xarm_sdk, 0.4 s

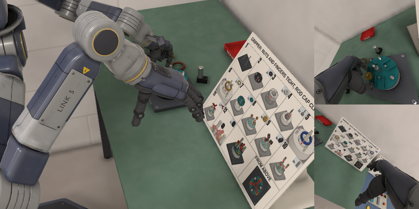R 375 -380 327, 0 0 -100, 100 0 0, 96, tips 15 -12 123, 21 106 124, 4 106 125, -13 107 122, -28 104 102. L 512 118 83, 0 -1 -100, -87 -50 0, 27, tips 15 -18 125, 15 -76 125, 7 -44 74, -10 -40 66, -21 -39 59. Base. Camera 199 -974 865, 20 74 -64, 96 -28 -2
right.set_servo_cartesian([374.6, -380.1, 327.0, -179.9, 0.0, 90.0])
right.set_gripper_position(850)
right.move_thumb(15.0, -12.1, 123.1)
right.move_index(21.1, 105.7, 124.2)
right.move_middle(4.0, 106.3, 125.3)
right.move_ring(-12.5, 106.7, 121.6)
right.move_little(-28.1, 104.4, 102.2)
left.set_servo_cartesian([512.0, 117.7, 83.1, 179.9, -0.4, -59.9])
left.set_gripper_position(243)
left.move_thumb(14.8, -17.6, 124.6)
left.move_index(15.1, -76.1, 125.3)
left.move_middle(6.6, -43.8, 74.5)
left.move_ring(-9.7, -40.4, 65.7)
left.move_little(-21.2, -38.6, 59.5)
base.move(0.0, 0.0, 0.0)

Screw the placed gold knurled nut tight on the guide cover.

right.set_servo_cartesian([375.1, -380.1, 326.7, -179.9, 0.0, 90.0])
right.move_thumb(14.9, -12.0, 123.1)
left.set_servo_cartesian([512.3, 117.7, 82.8, 179.9, -0.3, -60.0])
left.set_gripper_position(154)
left.move_thumb(14.9, -25.4, 123.7)
left.move_index(15.2, -69.8, 124.3)
left.move_middle(6.6, -43.8, 73.5)
left.move_ring(-9.7, -40.4, 65.9)
left.move_little(-20.5, -38.7, 58.8)
